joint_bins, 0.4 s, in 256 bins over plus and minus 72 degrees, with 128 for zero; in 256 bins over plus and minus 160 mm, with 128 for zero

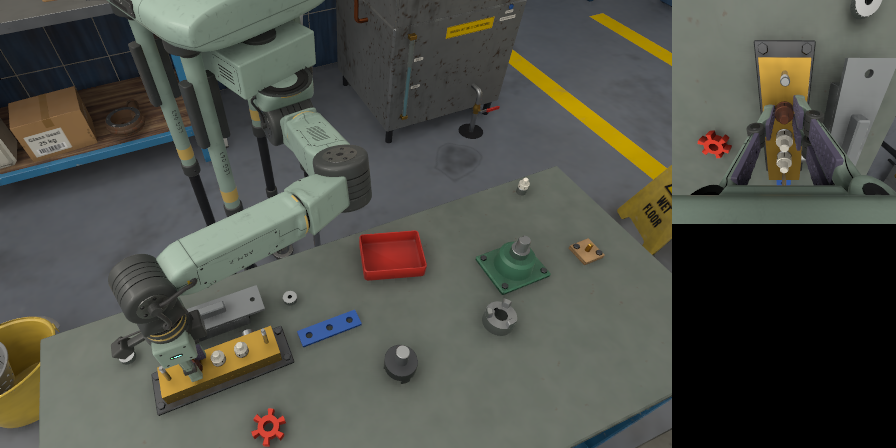R joints 15 107 88 80 73 95 15, 544 -484 921, 0 0 -100, -93 36 0, 22. Torso joints 596. Base. Camera 958 -509 1670, -48 43 -77, 68 73 -2

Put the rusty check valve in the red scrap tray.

126 134 123 127 125 130 126 35 128 128 128 128
